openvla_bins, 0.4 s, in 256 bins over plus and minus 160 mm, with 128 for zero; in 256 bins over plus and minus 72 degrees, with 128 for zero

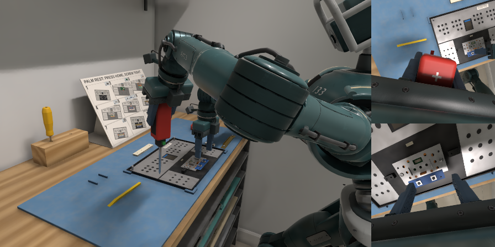R 65 98 932, -5 94 33, 55 -25 79, 70. L -69 -13 685, -29 73 63, 82 -15 55, 42. Base. Camera 458, 5 -94 -33

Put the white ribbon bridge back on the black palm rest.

142 105 184 125 187 149 120 128 128 128 128 128 128 74 128 128 128
